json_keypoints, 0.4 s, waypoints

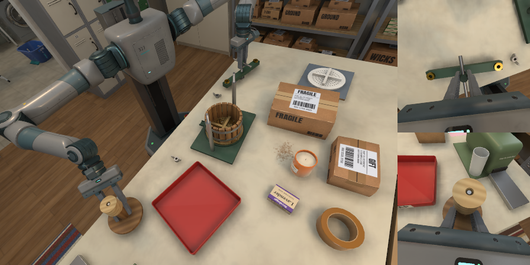R 628 -566 52, 62 -16 -77, -25 -97 0, 35. L 448 317 85, 0 0 -100, -5 -100 0, 21. Base. Camera 1027 -435 731, -52 34 -78, 68 71 -14
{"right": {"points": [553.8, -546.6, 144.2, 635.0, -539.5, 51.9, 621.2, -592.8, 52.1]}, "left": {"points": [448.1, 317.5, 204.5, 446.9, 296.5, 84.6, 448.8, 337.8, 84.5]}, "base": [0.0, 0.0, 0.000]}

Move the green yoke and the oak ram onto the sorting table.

{"right": {"points": [552.4, -545.5, 126.3, 629.1, -555.1, 34.0, 624.1, -574.4, 34.0]}, "left": {"points": [447.5, 318.3, 207.8, 446.7, 302.3, 87.9, 448.1, 333.5, 87.8]}, "base": [-0.1, -0.1, -0.001]}
